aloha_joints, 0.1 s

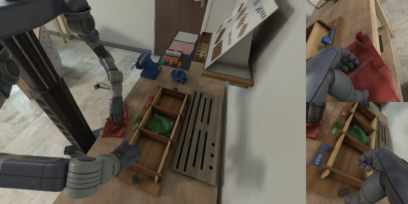R joints 55 79 -87 72 112 -74 -69, 520 -245 168, 0 0 -100, 17 99 0, 69, tips 15 5 124, 21 89 125, 4 89 125, -13 90 122, -27 88 109. L joints 87 22 -126 112 34 -63 -26, 311 10 16, 1 -2 -100, -39 92 -2, 58, tips 14 -12 125, 21 -85 125, 4 -85 126, -12 -85 122, -28 -88 109. Torso joints 694. Base. Camera 684 -404 720, -23 64 -74, 94 35 1
[1.512, 0.386, -2.202, 1.950, 0.587, -1.097, -0.449, 0.60, 0.014, -0.012, 0.125, 0.021, -0.085, 0.125, 0.004, -0.085, 0.126, -0.012, -0.085, 0.122, -0.028, -0.088, 0.109, 0.964, 1.373, -1.515, 1.261, 1.959, -1.289, -1.197, 0.72, 0.015, 0.005, 0.124, 0.021, 0.089, 0.125, 0.004, 0.089, 0.125, -0.013, 0.090, 0.122, -0.027, 0.088, 0.109, 0.694, 0.000, 0.000, 0.000]

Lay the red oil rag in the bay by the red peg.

[1.522, 0.404, -2.219, 1.948, 0.596, -1.077, -0.448, 0.77, 0.016, 0.001, 0.124, 0.021, -0.089, 0.126, 0.004, -0.089, 0.125, -0.012, -0.089, 0.122, -0.028, -0.091, 0.108, 0.964, 1.373, -1.515, 1.260, 1.959, -1.289, -1.196, 0.72, 0.015, 0.005, 0.124, 0.021, 0.089, 0.125, 0.004, 0.088, 0.125, -0.013, 0.089, 0.122, -0.027, 0.092, 0.108, 0.694, 0.000, 0.000, 0.000]
